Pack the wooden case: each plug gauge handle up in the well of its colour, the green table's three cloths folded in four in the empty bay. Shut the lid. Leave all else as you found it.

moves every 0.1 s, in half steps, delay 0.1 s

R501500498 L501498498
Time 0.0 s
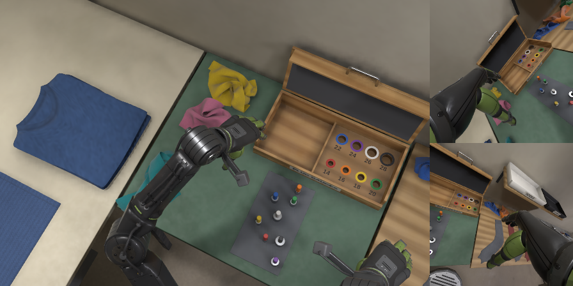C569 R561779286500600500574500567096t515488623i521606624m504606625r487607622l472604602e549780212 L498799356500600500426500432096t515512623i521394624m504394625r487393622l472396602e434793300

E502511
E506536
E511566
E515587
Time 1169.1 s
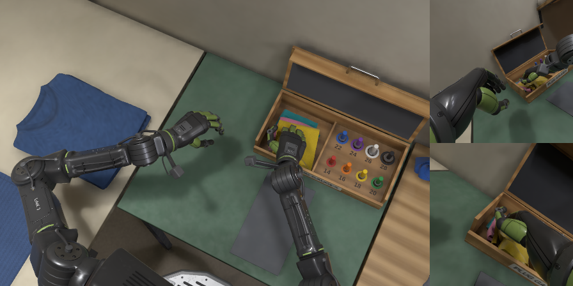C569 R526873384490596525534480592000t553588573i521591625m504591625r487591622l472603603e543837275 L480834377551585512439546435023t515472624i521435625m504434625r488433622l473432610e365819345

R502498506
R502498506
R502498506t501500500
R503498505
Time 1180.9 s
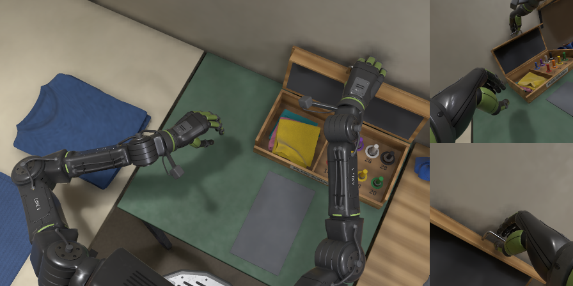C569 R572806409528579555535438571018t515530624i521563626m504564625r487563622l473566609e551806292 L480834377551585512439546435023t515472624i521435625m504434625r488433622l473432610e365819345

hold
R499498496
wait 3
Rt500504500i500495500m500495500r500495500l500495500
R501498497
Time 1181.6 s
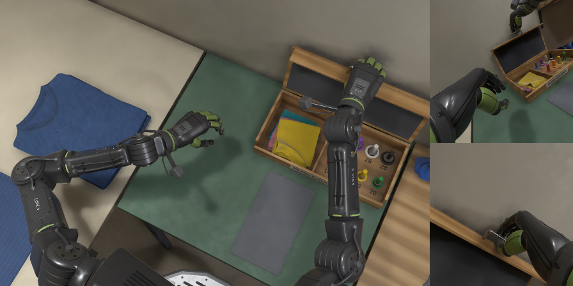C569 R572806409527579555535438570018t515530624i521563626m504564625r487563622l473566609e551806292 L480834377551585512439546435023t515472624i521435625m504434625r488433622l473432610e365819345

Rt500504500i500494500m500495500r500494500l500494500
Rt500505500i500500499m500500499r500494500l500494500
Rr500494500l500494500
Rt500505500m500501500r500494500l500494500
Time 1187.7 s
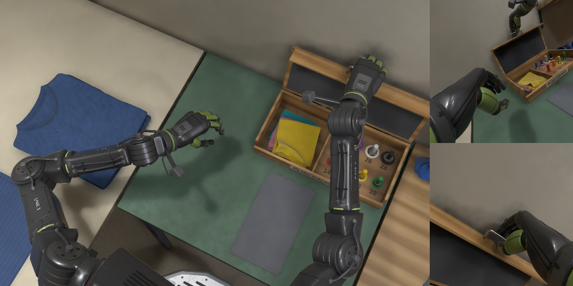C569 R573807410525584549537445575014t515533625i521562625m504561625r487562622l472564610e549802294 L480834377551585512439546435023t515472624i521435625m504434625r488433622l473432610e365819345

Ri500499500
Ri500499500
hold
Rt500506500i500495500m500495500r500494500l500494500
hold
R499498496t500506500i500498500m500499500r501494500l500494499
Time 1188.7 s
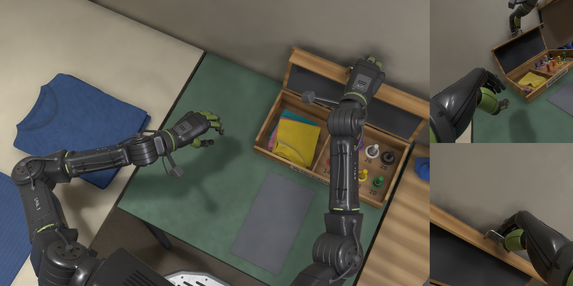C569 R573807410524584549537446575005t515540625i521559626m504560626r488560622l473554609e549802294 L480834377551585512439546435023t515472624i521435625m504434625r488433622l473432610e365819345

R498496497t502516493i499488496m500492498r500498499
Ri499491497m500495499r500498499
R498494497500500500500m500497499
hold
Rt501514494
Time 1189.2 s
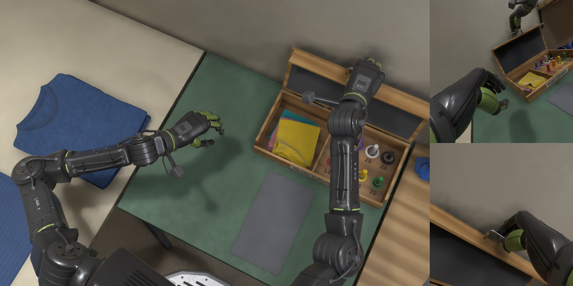C569 R573808410524584549537446575000t515542624i521555625m504555625r487558621l473553609e549802294 L481834377551585512439546435023t515472624i521435625m504434625r488433622l473432610e365819345

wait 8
R497490495
hold
hold
R494490492
R494490487
R490490482502500499500
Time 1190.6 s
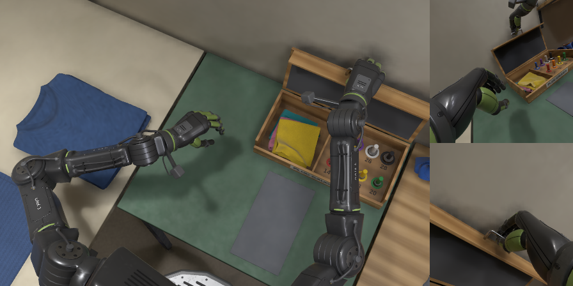C569 R572808409524584549537446575000t515542624i520555625m504555625r487558621l473553609e549803294 L481834377551585511439545435023t515472624i521435625m504434625r488433622l473432610e365819345

R490490478503500498500
R487490475
R486492473502500499500
R485492471503500498500
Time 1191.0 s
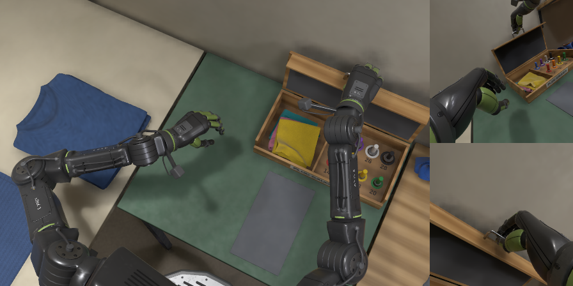C569 R570807405525583550537444574000t515542624i520555625m504555625r487558621l473553609e552806291 L481834377551585511439545435023t515472624i521435625m504434625r488433622l473432610e365819345

R485494471
R485494471502500499500
R484494470502500499500
R485496471
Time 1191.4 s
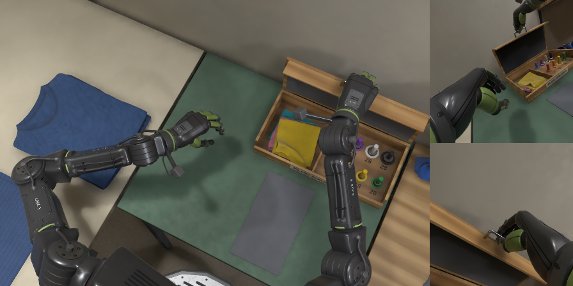C569 R568807400526582551536442573000t515541624i520555625m504555625r487558621l473553609e554810286 L481834377551585511439545435023t515472624i521435625m504434625r488433622l473432610e365819345

R485496471502500499500
R485498471503500498500
R485498471
R485498471503500501500e510506483
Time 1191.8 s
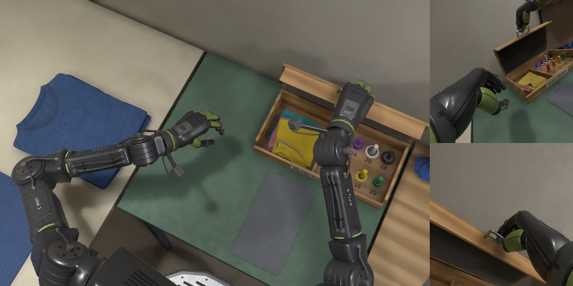C569 R565808395527580553536441572000t515541624i520555625m504555625r487558621l473553609e556814282 L481834377551585511439545435023t515472624i521435625m504434625r488433622l473432610e365819345

R485500471
R485500471502500499500
R485500471502500499500
R486502473502500499500
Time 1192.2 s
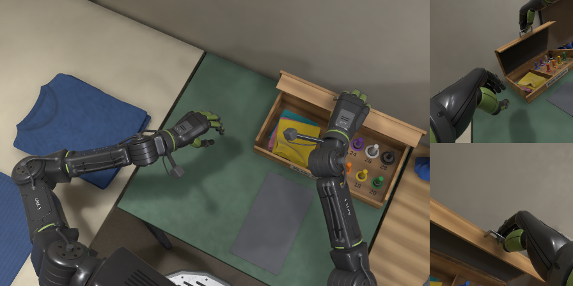C569 R562810390527580554535439571000t515541624i520555625m504555625r487558621l473553609e558816278 L481834377551585512439546435023t515472624i521435625m504434625r488433622l473432610e365819345

R486502473502500499500
R486504473503500498500t502514495i500494498r500498499
R486504473
R486504473502500499500
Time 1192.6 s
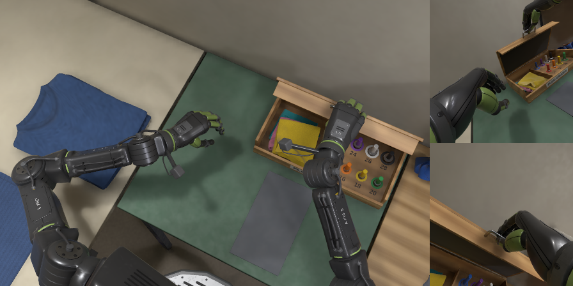C569 R560812385528578556535437570000t515542624i521554625m504555625r487557621l473553609e559820273 L481834377551585511439545435023t515472624i521435625m504434625r488433622l473432610e365819345

R486506473502500499500
R486506473502500499500
R486508473502500499500
R487508475502500499500
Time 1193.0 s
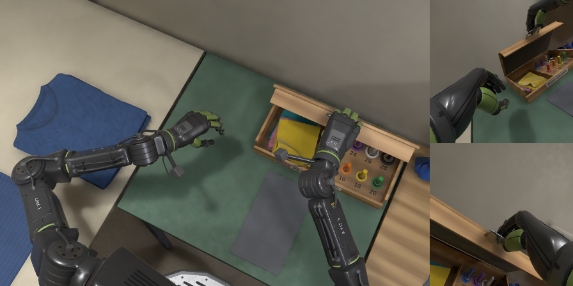C569 R558814380529577557534436569000t515541624i521554625m504555625r487557621l473553609e560823269 L481834377551585511439545435023t515472624i521435625m504434625r488433622l473432610e365819345

R487508475503500501500
R489508476
R488508479502500499500
R490504482
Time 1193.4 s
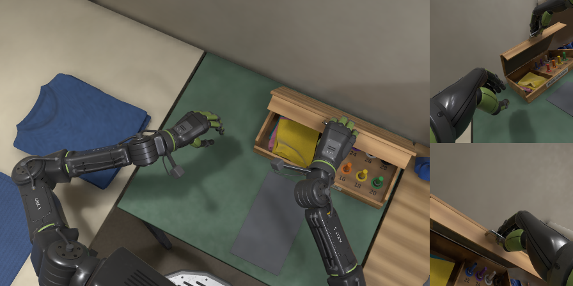C569 R556817376529576558534435568000t515541624i521554625m504555625r487557621l473553609e560826265 L481834377551585511439545435023t515472624i521435625m504434625r488433622l473432610e365819345

R494500487
R494498492
R495496493
hold
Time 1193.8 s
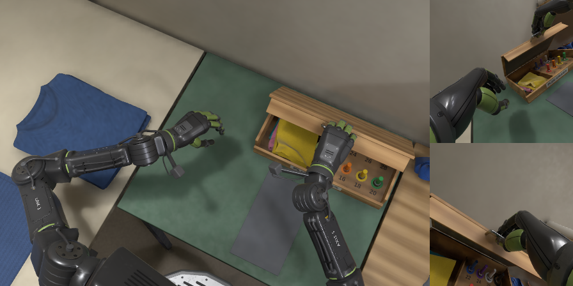C569 R555819375529576559534434568000t515542624i521554625m504555625r487557621l473553609e559828263 L481834377551585511439545435023t515472624i521435625m504434625r488433622l473432610e365819345

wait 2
R495496493
R496500491502500499500t501514495
R494504487
R491508484
R490512482502500499500e501506487
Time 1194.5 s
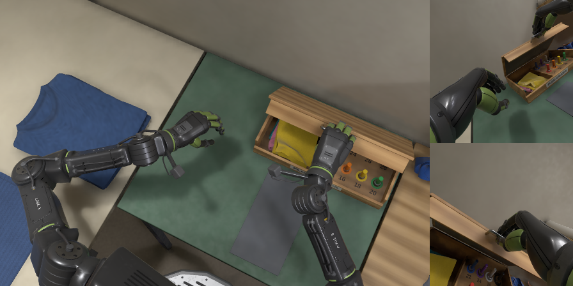C569 R554819374529575559533434567000t515542624i521554625m504555625r487557621l473553609e559829262 L481834377551585511439546435023t515472624i521435625m504434625r488433622l473432610e365819345

R492516481e501508484
R491518480502500499500e500510486
R489518481i500493498m500497499
R490516482502500499500
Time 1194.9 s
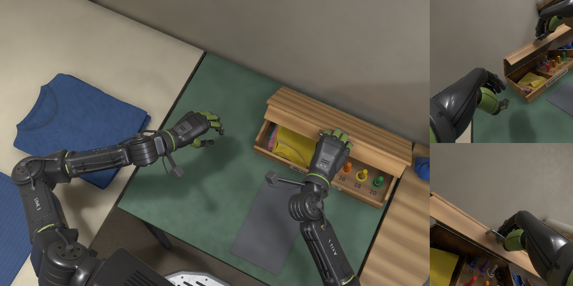C569 R553823370530574560532432566000t515542624i521554625m504555624r487557621l473553609e560831258 L480834377551585511439546435023t515472624i521435625m504434625r488433622l473432610e365819345

R491516484
R491518484503500501500t501514494
R490518482
R493518483
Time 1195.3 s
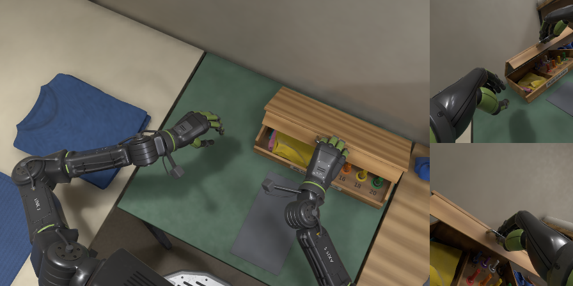C569 R551826368531573561532431565000t515542624i521554625m504554624r487557621l473554609e559834255 L481834377551585512439546435023t515472624i521435625m504434625r488433622l473432610e365819345

R493516486502500499500t502513495i499493497
R493518486
R491520484503500501500
R493518486503500501500
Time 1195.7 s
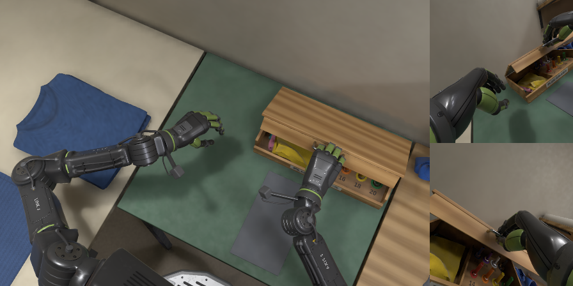C569 R550832364532572562531430565000t515543624i521553625m504553624r487557621l473554609e558836251 L481834377551585512439546435023t515472624i521435625m504434625r488433622l473432610e365819345

R494518487503500501500
R494520487503500501500
R494520487503500501500
R495520489
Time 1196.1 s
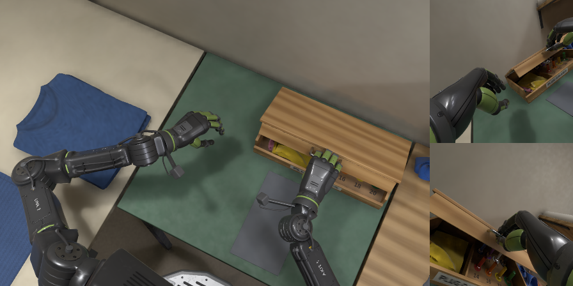C569 R549836362532571563531429563000t515543624i521553625m504553624r487557621l473554609e556839247 L481834377551585512439546435023t515472624i521435625m504434625r488433622l473432610e365819345

R495520489502500499500
R495520489503500501500m500499500e497506485
R496520491503500501500
R496518491503500501500
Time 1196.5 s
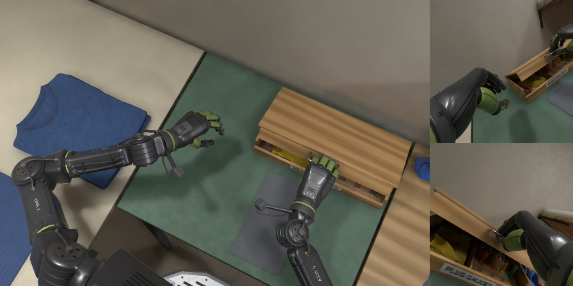C569 R548841360533569564531428562000t515543624i521553625m504553624r487557621l473554609e554841244 L481834377551585512439546435023t515472624i521435625m504434625r488433622l473432610e365819345

R497516492503500501500
R498512494l500498499
R499508496
Ri499495498m501498499r501500500
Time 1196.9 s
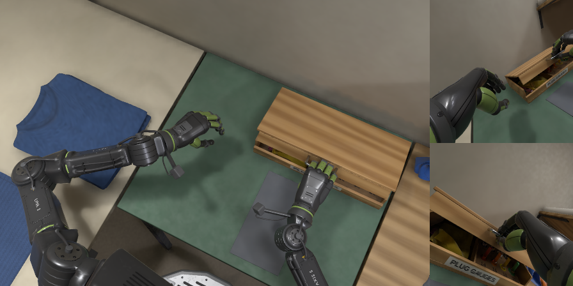C569 R547845359533568565530427561000t515543624i521553625m504553624r487557620l473554609e553843242 L480834377551585512439546435023t515472624i521435625m504434625r488433622l473432610e365819345

R499498498
hold
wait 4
R500500500
hold
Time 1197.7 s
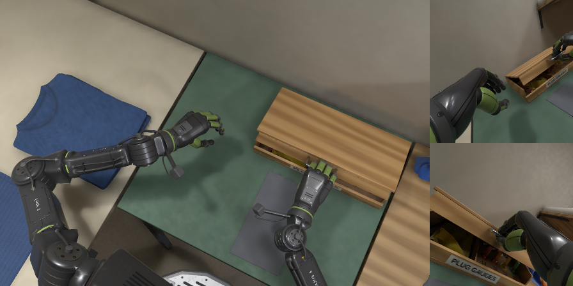C569 R547846358533568565530427561000t515542624i520553625m505552624r488557621l472554609e553843242 L481834377551585512439546435023t515472624i521435625m504434625r488433622l473432610e365819345

Rt502512495i500492497l501499500
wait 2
Rt502512496i499493498l500499500
R500500500
R499502498503498501500t502513496
R501504497i500493497
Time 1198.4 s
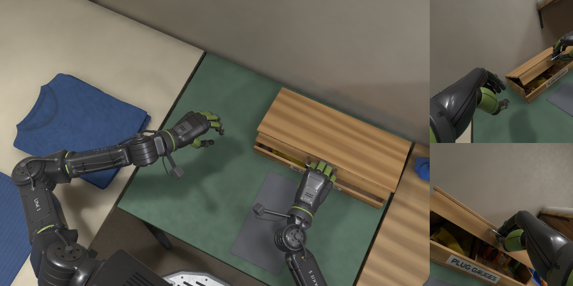C569 R547846359533568565530427561000t515542624i521552625m505552624r488557621l473554609e552844242 L481834377551585512439546435023t515472624i521435625m504434625r488433622l473432610e365819345

R501506497
R501506497m500498499
R501506497t502514495
R501506497
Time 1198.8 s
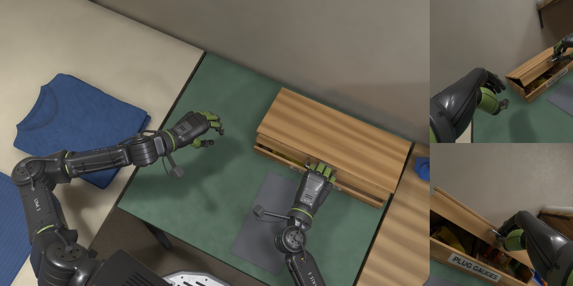C569 R547847358533567566530426560000t515542624i521552625m505551624r488557621l473554609e552844240 L480834377551585512439546435023t515472624i521435625m504434625r488433622l473432610e365819345

R501508497
R501508497503498501500
R501508497
R502508499
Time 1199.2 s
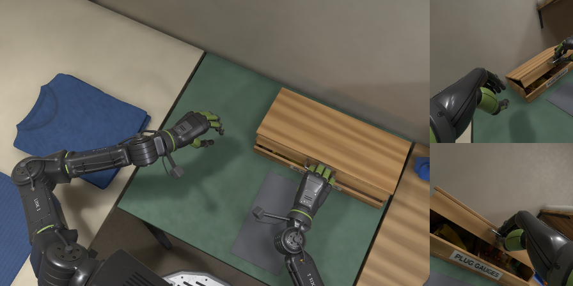C569 R547849358533567567529426560000t515542624i521552625m505551624r488557620l473554609e551845239 L480834377551585512439546435023t515472624i521435625m504434625r488433622l473432610e365819345

R500508500t503514495
R499508498
R501508497
R502508499
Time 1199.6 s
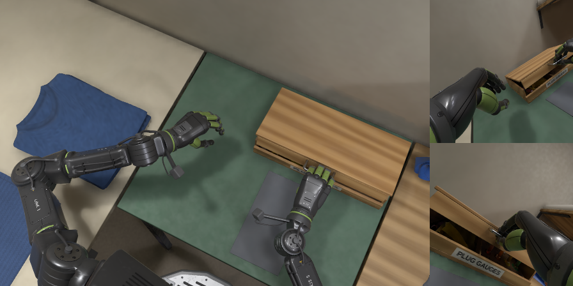C569 R546851357533567567529425560000t515542624i521551625m505551624r488557620l473554609e550846238 L480834377551585512439546435023t515472624i521435625m504434625r488433622l473432610e365819345

R500506500503500501500
R499506498
R500508500
R500508500l500498499
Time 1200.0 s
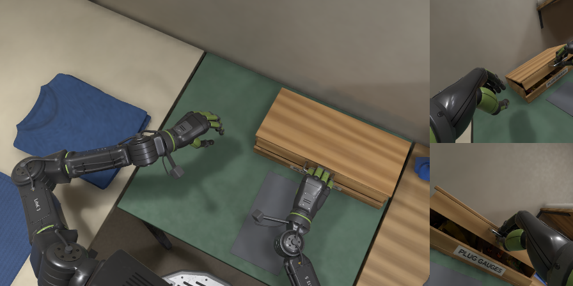C569 R546853357533566568529425559000t515542624i521551625m505551623r488557620l473554609e549847238 L480834377551585512439546435023t515472624i521435625m504434625r488433622l473432610e365819345

R501508497
R502508499502500499500e500498500
R500506500
R499506498l500499500
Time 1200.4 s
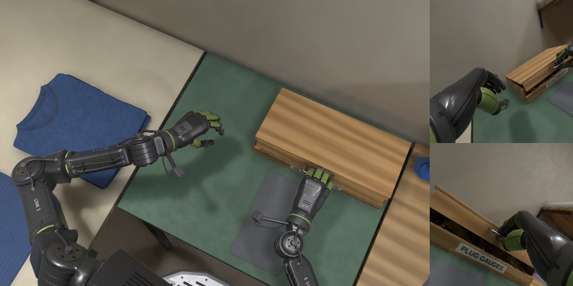C569 R546855357533565568529424559000t515542624i521551625m505551623r488557620l473554608e549847237 L480834377551585512439546435023t515472624i521435625m504434625r488433622l473432610e365819345

R499508498
R500508500
R500506500
R500506500503500501500
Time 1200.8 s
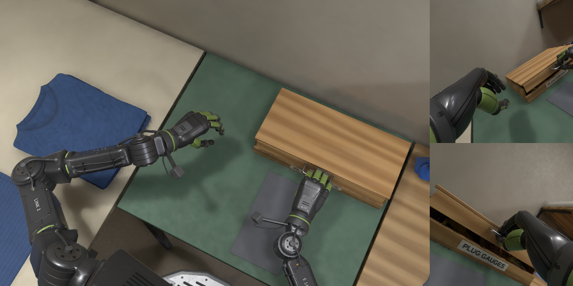C569 R546857357534565568529424559000t515542624i521551625m505551623r488557621l473554609e548847237 L481834377551585512439546435023t515472624i521435625m504434625r488433622l473432610e365819345

R500506500
R500506500
R500506500
R500508500
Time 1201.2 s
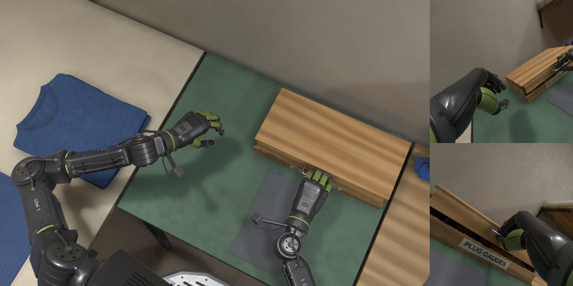C569 R546859357534565569528424558000t515542624i521551625m505551623r488557621l473554609e547848236 L481834377551585512439546435023t515472624i521435625m504434625r488433622l473432610e365819345

R500508500
R500506500
R500506500
R500506500
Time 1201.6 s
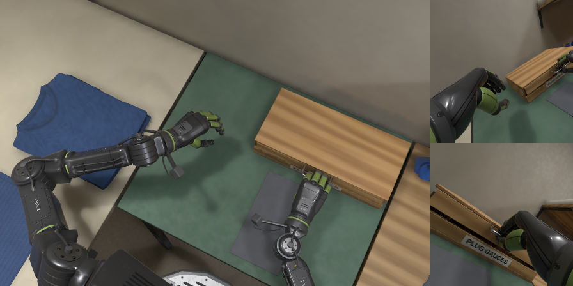C569 R546861357534565569528424558000t515542624i521551625m505551623r488557621l473554609e546849236 L481834377551585512439546435023t515472624i521435625m504434625r488433622l473432610e365819345

R500506500
R500506500
R500506500
R500504500
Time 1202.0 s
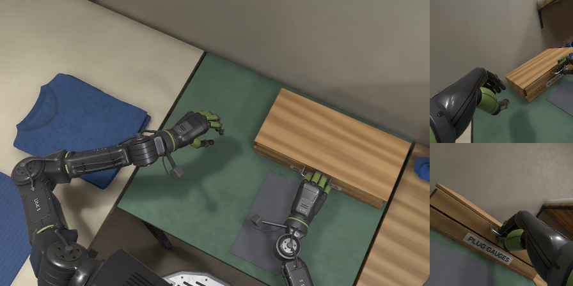C569 R546863357534565569528424558000t515542624i521551625m505551623r488557620l473554609e545850236 L481834377551585512439546435023t515472624i521435625m504434625r488433622l473432610e365819345

R500504500
hold
hold
R500500500
hold
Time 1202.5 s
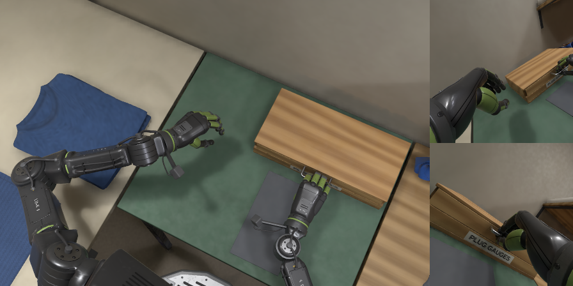C569 R546864357534564569528424558000t515542624i521551625m505551623r488557620l473555609e544850236 L480834377551585512439546435023t515472624i521435625m504434625r488433622l473432610e365819345

Rl499498499
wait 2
R502502499
hold
R502504499
Rt503513495
R501506497
R501506497501502502500
R502498499500500500500t502516493l500498500
hold
